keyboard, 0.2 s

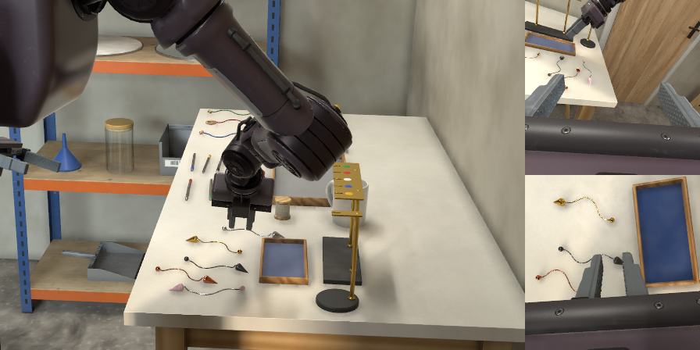R -22 640 1533, -3 84 54, 100 7 -4, 22. L -403 535 1521, 93 18 -32, -27 -28 -92, 110. Camera 750, 1 33 94, 100 -3 0

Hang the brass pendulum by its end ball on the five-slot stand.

R> d1 f11 w44 k6 e4 l1
